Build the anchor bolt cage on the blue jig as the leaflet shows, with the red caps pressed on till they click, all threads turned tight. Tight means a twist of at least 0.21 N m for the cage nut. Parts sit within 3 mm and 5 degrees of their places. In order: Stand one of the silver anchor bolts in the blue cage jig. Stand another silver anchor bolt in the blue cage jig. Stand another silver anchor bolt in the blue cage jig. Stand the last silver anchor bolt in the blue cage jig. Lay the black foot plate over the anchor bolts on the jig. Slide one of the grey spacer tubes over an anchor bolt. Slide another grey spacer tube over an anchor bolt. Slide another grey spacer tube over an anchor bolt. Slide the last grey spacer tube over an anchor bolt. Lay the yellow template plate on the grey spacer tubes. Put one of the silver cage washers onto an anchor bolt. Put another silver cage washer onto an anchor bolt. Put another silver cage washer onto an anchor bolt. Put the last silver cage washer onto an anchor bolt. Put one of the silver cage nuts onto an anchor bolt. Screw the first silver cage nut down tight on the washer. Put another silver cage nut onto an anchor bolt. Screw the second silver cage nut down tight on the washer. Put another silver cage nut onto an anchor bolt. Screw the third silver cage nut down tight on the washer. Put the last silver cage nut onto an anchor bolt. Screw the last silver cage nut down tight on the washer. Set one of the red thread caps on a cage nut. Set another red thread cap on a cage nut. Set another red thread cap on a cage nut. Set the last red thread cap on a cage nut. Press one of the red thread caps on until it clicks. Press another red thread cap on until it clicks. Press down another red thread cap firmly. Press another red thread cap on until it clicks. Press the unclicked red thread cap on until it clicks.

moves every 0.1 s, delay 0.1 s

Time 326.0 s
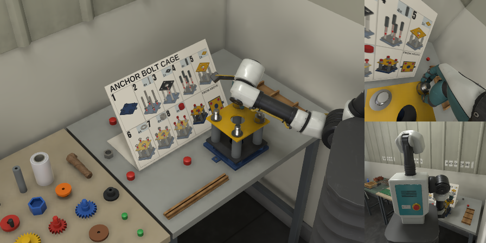C541 R541770590500600501499499600028t504525624i524568626m506568625r490541559l478541554e608746526

Rt509490500i499507499r500498503l501499504
Rt506497500r500499503l501499504
Rr500500502l500500502
Rt501502500r500500502l500500502
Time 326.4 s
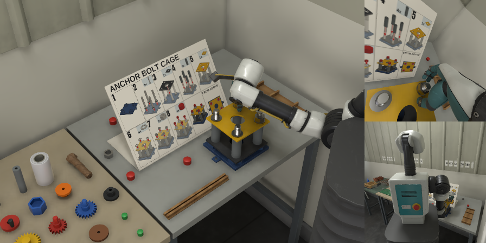C541 R541769590500600501500499600050t514514624i524579625m506579625r490540563l479539558e608746526

Ri500499500r500500502
hold
R500493499r500501501
R500484498
R500474499500498500500
R500466499500495500500
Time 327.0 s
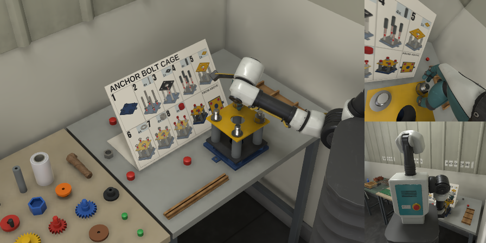C541 R541766590500600500500500600048t514515624i524578625m506579625r490540566l479539560e607745526

R501458501500490500500
R502450504500485500500
R504448513500481500500
R506451525500479500500
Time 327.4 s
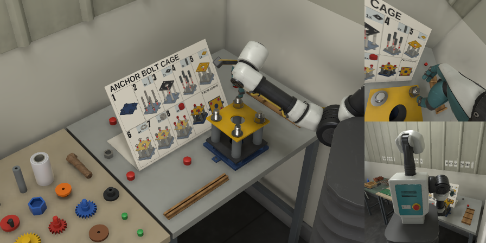C541 R541753590500600500488500599048t514515624i524578625m506579625r490540566l479539560e605744530

R509463537500479499500
R511475547500479499500
R512486552500479500500
R513493554500478501500
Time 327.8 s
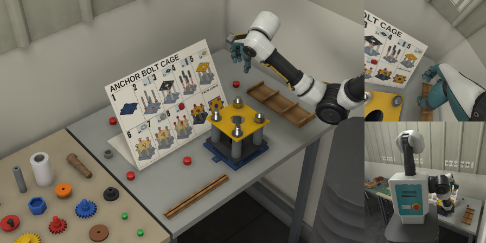C541 R545738606501600500458500591048t514515624i524578625m506579625r490540566l479539560e614736558

R513497554500478501500
R513498554500479500500
R512498555500479500500
R512499555500480501500
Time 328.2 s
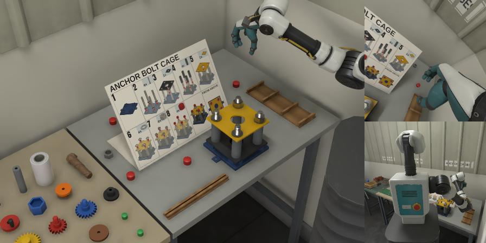C541 R549737625501600500436500577048t514515624i524578625m506579625r490540566l479539560e629725575

R512499556500479501500
R513499556500479501500
R512499553500481501500
R510500548500483501500
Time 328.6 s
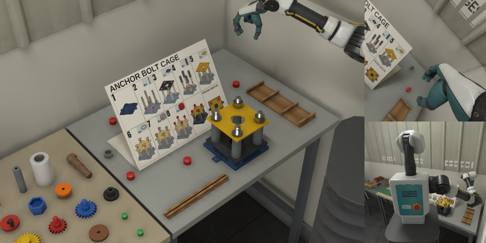C541 R554737647501600500417501556048t514515624i524578625m506579625r490540566l479539560e634712586

R508502537501486500500
R505505525501489500500
R504505514501493500500
hold
